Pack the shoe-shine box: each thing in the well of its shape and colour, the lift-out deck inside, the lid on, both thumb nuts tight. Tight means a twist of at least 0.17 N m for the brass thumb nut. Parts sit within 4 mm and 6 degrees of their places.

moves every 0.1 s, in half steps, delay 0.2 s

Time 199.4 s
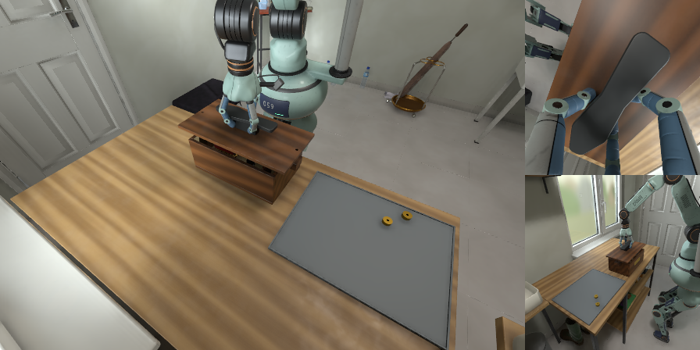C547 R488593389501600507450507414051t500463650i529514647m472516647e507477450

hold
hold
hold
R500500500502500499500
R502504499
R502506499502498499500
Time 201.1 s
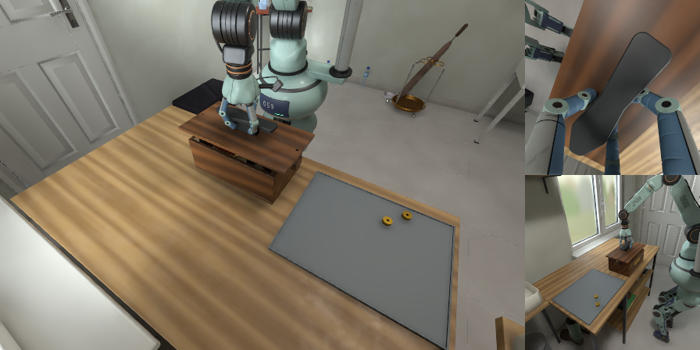C547 R488594389503600509450509414049t500464650i528513646m473515647e507478449

hold
hold
R500500503
R500504506503500500500
R501506504
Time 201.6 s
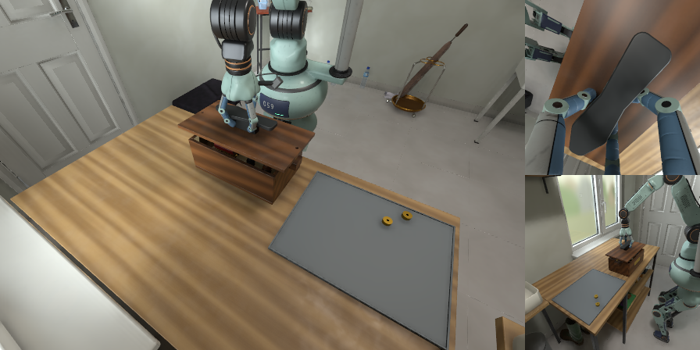C547 R488594389503600507449508414049t500464650i528513646m473515647e507478450

R501506502
R500506500
R498504501
hold
R500498500
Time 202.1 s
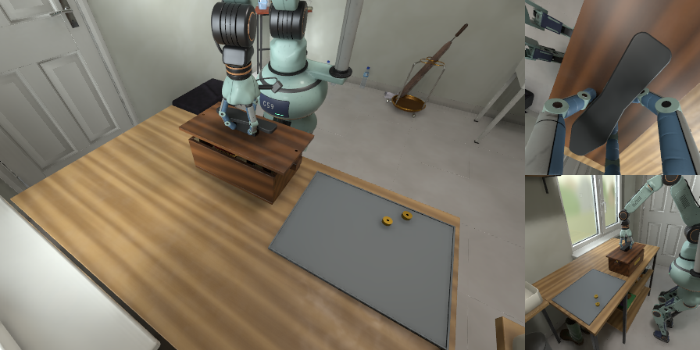C547 R488596389503600509449509414049t500464650i528513646m473515647e506479448

hold
hold
R500502500
R501508502
R501512502
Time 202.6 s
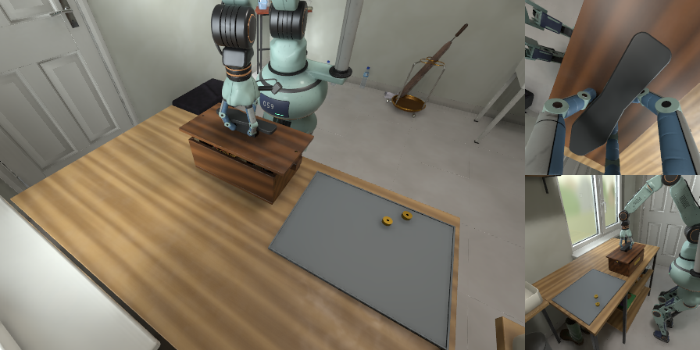C547 R488597389503600509449509414049t500464650i528513646m473515647e506479448

R500512500
R500510500
R500510500
hold
hold
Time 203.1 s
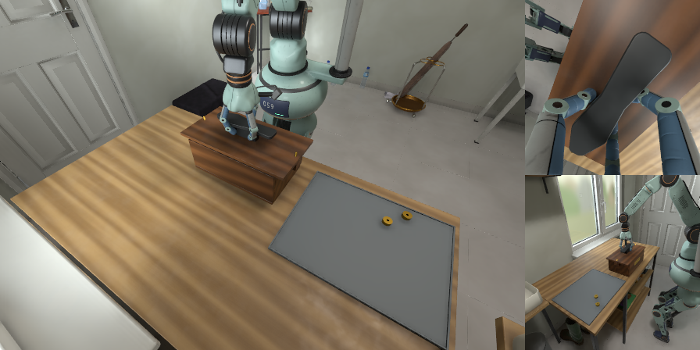C547 R488601389503600509449509414049t500464650i528513646m473515647e505481446

R500502503t500509498i501503500m498501499
R500500503t500503500i500501500m499500500
R500496500t500498500i501500500m499500500
Rt500495500i503499500m497499500
R500494500t500494499i505500500m495500500
R500492500t500486497i515508500m485506500
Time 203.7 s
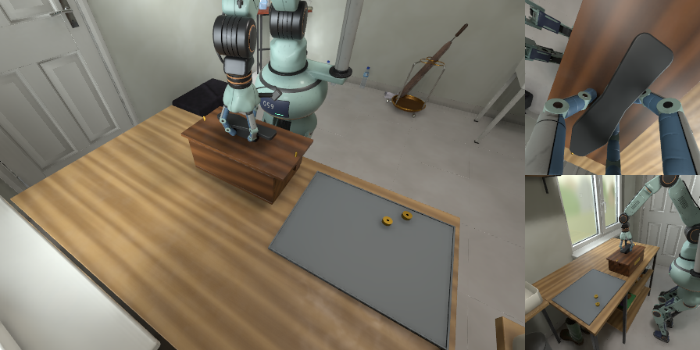C547 R488601389503600509449509414052t500463650i528515646m472518647e506481446

R501494502t500484497i522514499m478511499
R501490502t500490498i521514499m479510498
R500472500t500498499i506505500m493504499
R502450499i497499500m502499499
R513428494500496500500i493497500m506497500
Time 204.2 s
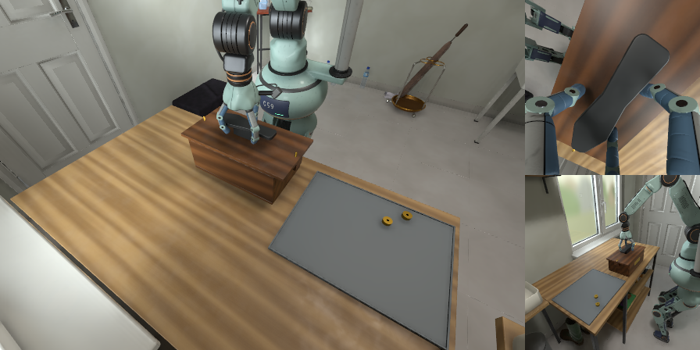C547 R488599390503600509449509414096t500446647i550528646m451528646e506479448

R528422483500490500500t500501499
R556460467499480498500t500501500i498499500
R581508453497472497500
R591534446497468497500
R594538447497468497500
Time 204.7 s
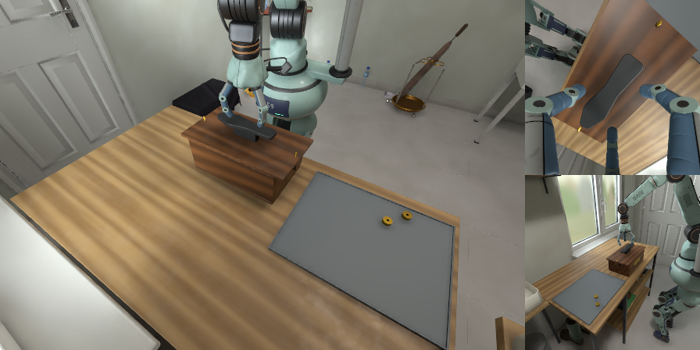C547 R497585385502600508459508409087t500449646i544526646m455525646e511477450

R594538449496468498500
R593538448496466498500
R591540446496468498500
R591540446496468498500
R591538449496468498500
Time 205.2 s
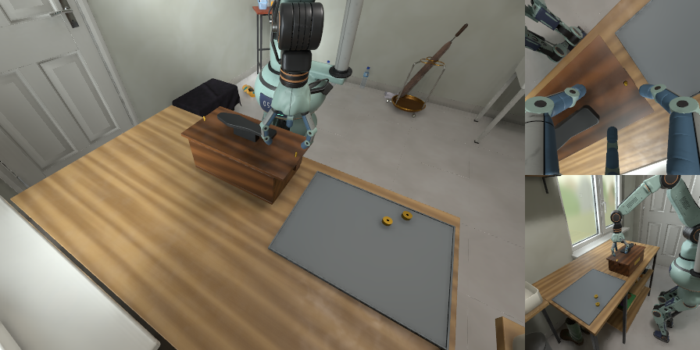C547 R522595370501600506489506401086t500449647i544526646m456525646e520485436

R591538449495468497500
R593540448495468497500
R593540448496468498500
R593538448497468500500
R591538446496468498500
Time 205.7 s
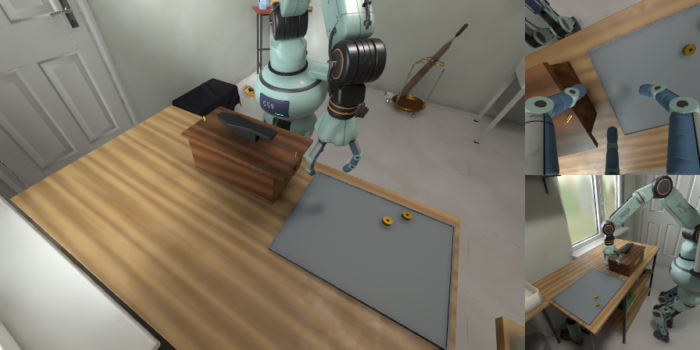C547 R547606356501600504519503402086t500449647i544526646m456525646e533498424

R593540445496466498500
R590538448496468498500
R587538450496470498500
R582534454497472500500
R563528463497478500500
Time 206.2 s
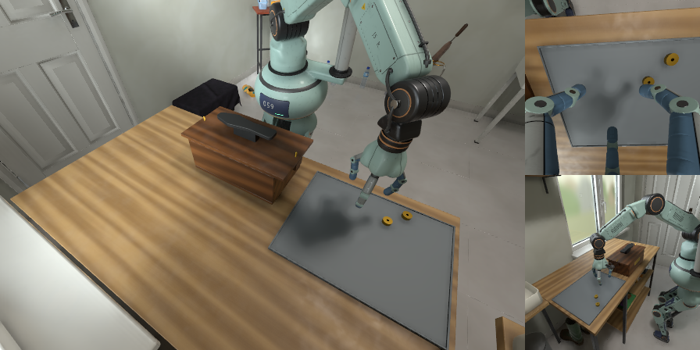C547 R572616341500600502547502412086t500449647i544526646m456525646e547519414

R544520475497484500500
R521510487
R506502495
R500500497499500498500
hold
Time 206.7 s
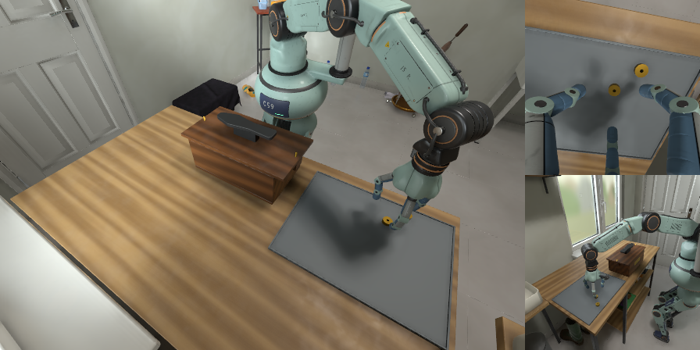C547 R584621334499600501560501420086t500449647i544526646m456525646e554532411

R500500500
hold
hold
hold
R501516502500498500500t500512500i489494501m511494501
R503530503
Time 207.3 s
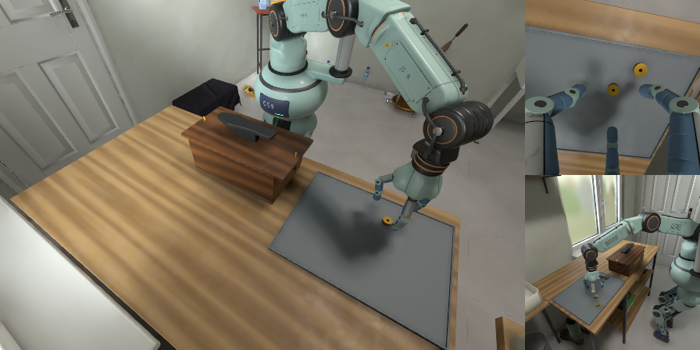C547 R584621334500600500560500420086t500449647i544526646m456525646e554532411

R504530502t500512500i490494500m511494500
R503518500t500512500i489494500m511494500
R501512502t500513500i489493500m511494500
R500510500t500502499i498498499m502499499
R500510500t500506498i492495497m508496497
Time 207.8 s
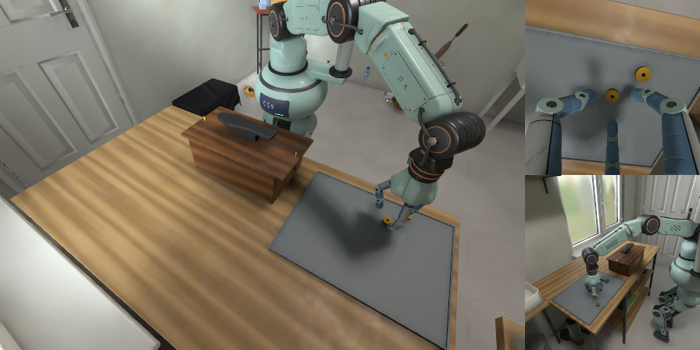C547 R585627334500600500561500421049t500468647i529517647m472516647e555535410

R500510500t500503499i497498499m503498499
R500512500t500508499i492495498m508495498
R500510500t500509498i489494497m510494497
R500510500t500500501i500500501m500500501
R500510500t500500501i499500501m501500501
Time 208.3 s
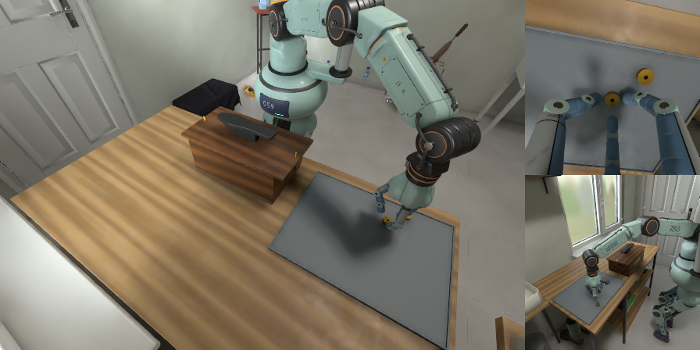C547 R585630334500600500561500421029t500477645i519511644m480511644e555536410

R500510500t500495502i506504503m495503503
R500510500
R500510500i503502501
R500512500
R500512500
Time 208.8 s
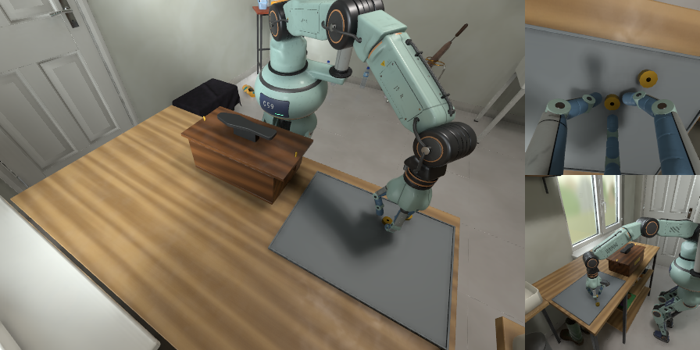C547 R585633334500600500561500421036t500474647i523513647m478513647e555538409

R500510500
hold
hold
hold
Rt500511500i491495500m504497500
hold
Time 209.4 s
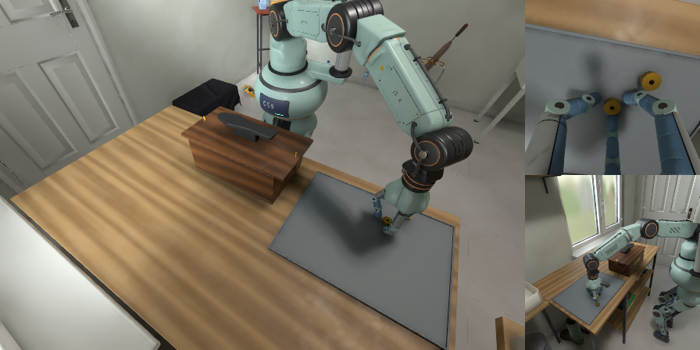C547 R585635334500600500561500421036t500473647i523513647m478513647e555540409

Rt500506500i495497500m505497500
Rt500503500i496498500m505497500
Rt500501500i499499500m505498500
Rt500504498i495497497m504498498
Rt500508496i490494494m508496495
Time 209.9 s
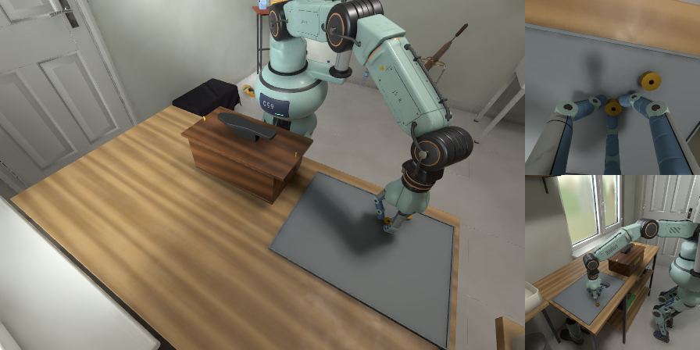C547 R585635334500600500561500421021t500482647i516510648m483510647e555539409

Rt500510495i487492493m510494494
Rm511493494
Rt500510496i486492493m512493494
hold
hold
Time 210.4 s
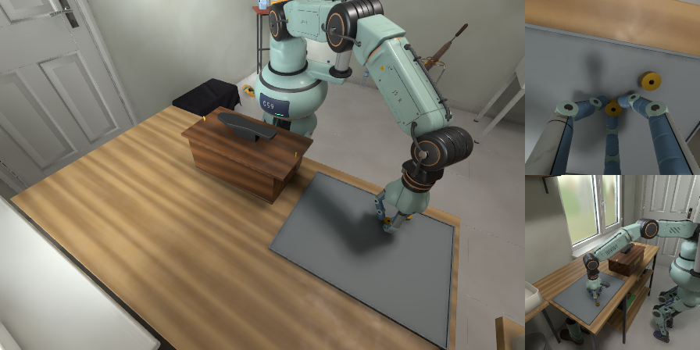C547 R585635334500600500561500421018t500484646i515509646m483509646e555539409

R500476500t500510495m513494493
R500446500
R498418501
R497400503
R494390505500498500500
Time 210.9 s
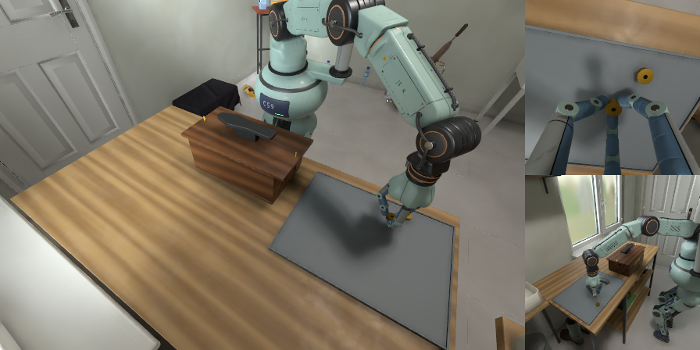C547 R585625334500600500561500421018t500484646i515509646m484509646e555533411

R485394510500494500500
R462406523500490500500
R437426537501484502500
R417450549501478502500
R409474554501476502500
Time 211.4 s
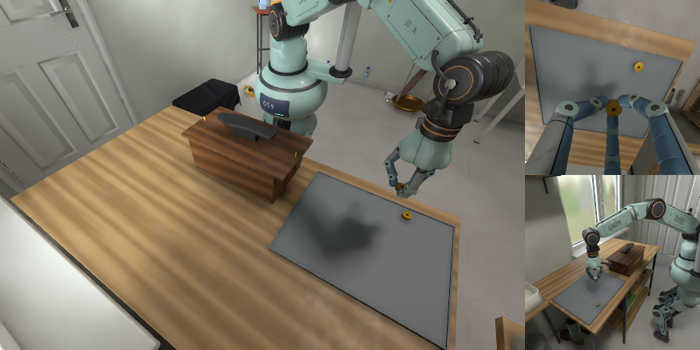C547 R577599339500600499567499425018t500484646i515509646m484509646e548511418

R406486556501476502500
R403488556503474500500
R403490556502474499500
R403490556500474500500
R404490558501474502500
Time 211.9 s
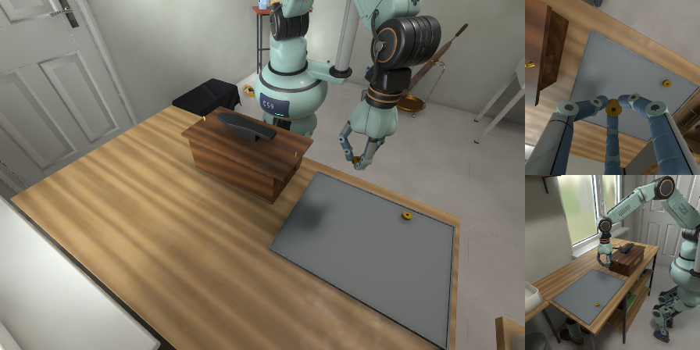C547 R552594354501600499582499443018t500484646i515509646m484509646e533491430

R406490556501474502500
R404490555501474502500
R403490556501474502500
R404490558501474502500
R406490556501476502500
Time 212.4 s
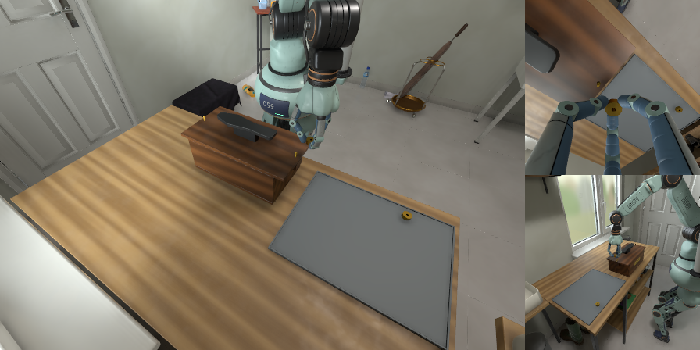C547 R526591370501600499594499465018t500484646i515509646m484509646e520480443

R406490556501476502500
R403490556501474502500i485492492m512493494
R403490556501474502500
R404490555501474502500
R406490553501474502500
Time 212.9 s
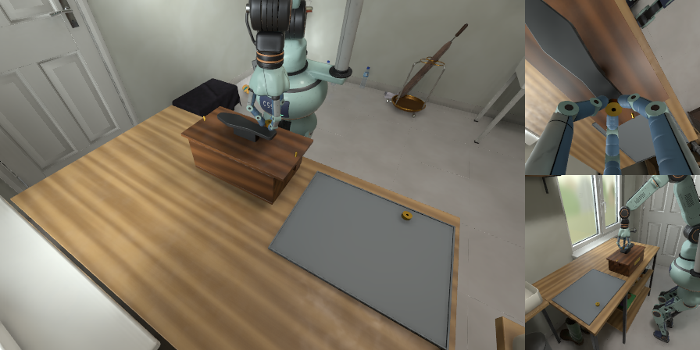C547 R499589386501600499599499488018t500484646i515509646m484509646e512474455

R404490555501474502500
R403488556501476502500
R406490556501476502500
R404492555500474503500
R406498553500474503500
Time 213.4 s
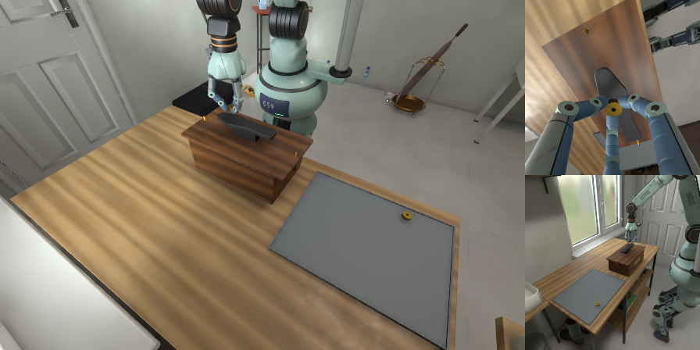C547 R474586401501600499599499512018t500484646i515509646m484509646e506471463

R418522546501478502500
R438546533501484502500
R465552518501492502500
R487544506
R498526501
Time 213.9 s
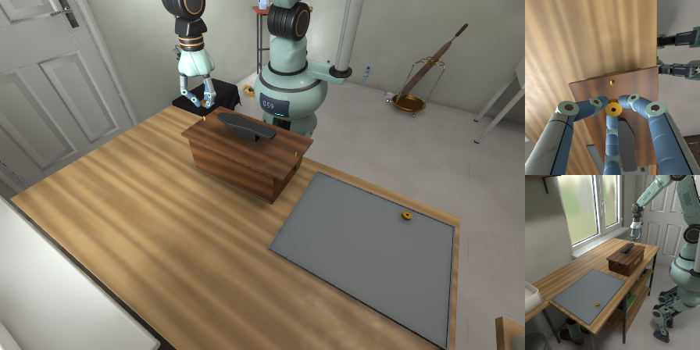C547 R455593412501600499596499529018t500484646i515509646m484509646e498474462

R500510500
hold
hold
R502500499m512495494
hold
hold
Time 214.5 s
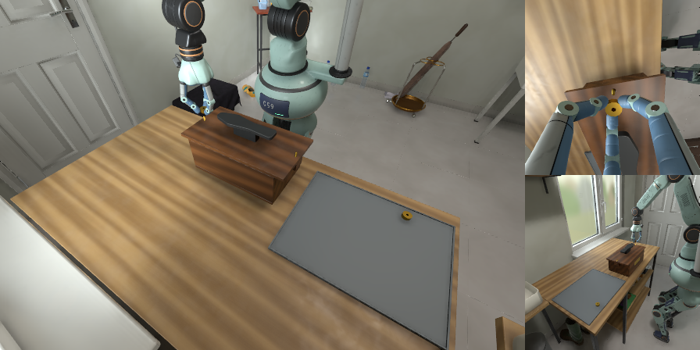C547 R455596412500600499596500529018t500484646i515509646m484509646e497475460

hold
R498502501
R497506503501498502500
R497508503
R497508503
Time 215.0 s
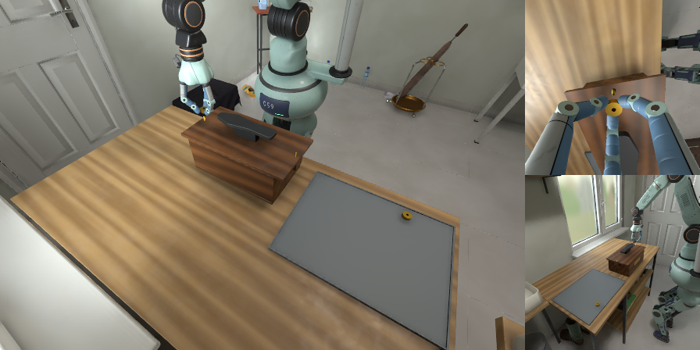C547 R454597412500600500596500530018t500485646i515509646m484510646e497475460

R497510503
R497510503
R497508503
R497508503
R497508503
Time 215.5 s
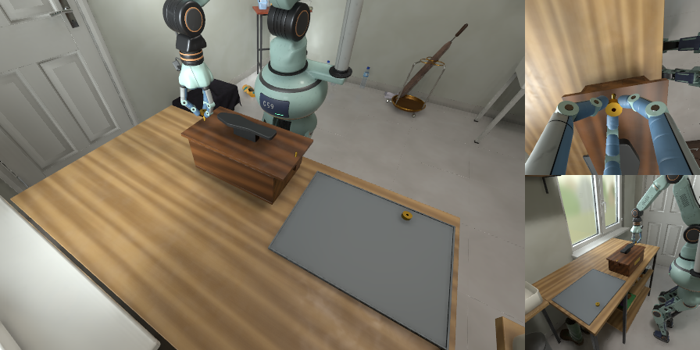C547 R454600413500600500595500530018t500485646i515509646m484510646e496476459

R498510501
R500510500
R500510500
R500510500
R500510500
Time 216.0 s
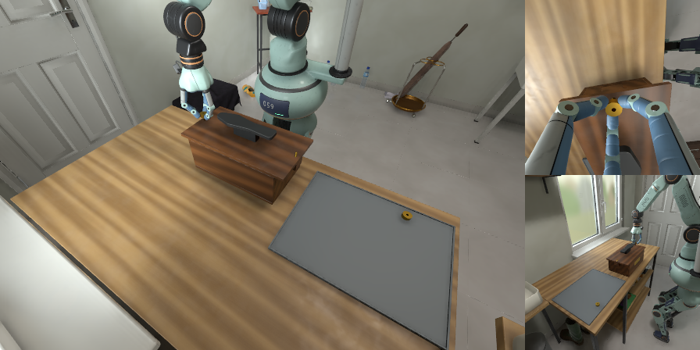C547 R453602413500600500595500530018t500485646i515509646m484510646e494477458

R500510500
R500510500
R500498500
hold
hold
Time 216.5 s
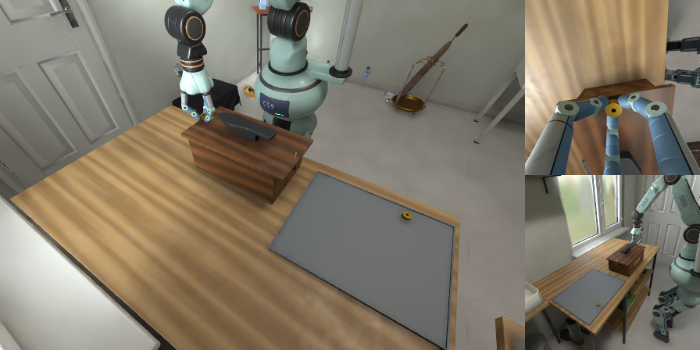C547 R453603413500600500595500530018t500484646i515509646m484510646e494478457

hold
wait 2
R502500499500544500500
R502500499500588500500
R500500500500604500500
R500500500500606500500i484494492m510492495
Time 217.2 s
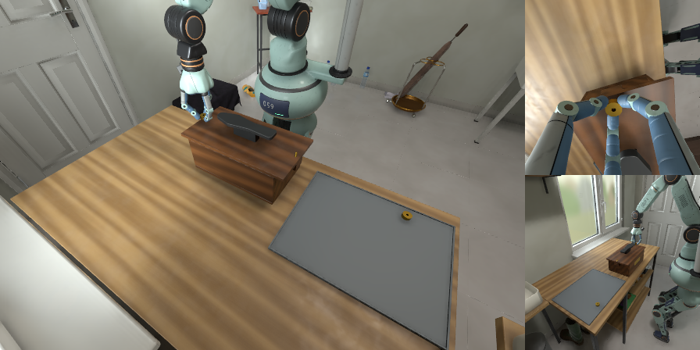C547 R453603413500600500600500499018t500485646i515508646m485511646e494478457

R500500497500606500500
R500500497500606500500
R500500497500606500500i483496492m510491495
R499500496498608501500
R497500497498608501500
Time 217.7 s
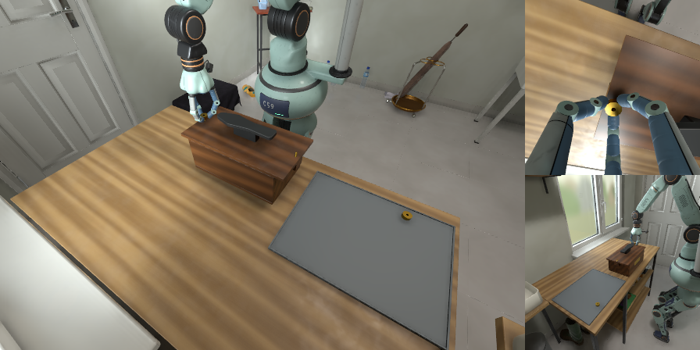C547 R454603414500600501555500416018t500484646i516507646m485510646e494478457

R497500497500606500500
R496500495500604500500
R496500495498606501500
R496500498498606501500
R496500498500608500500i483497492m509492495
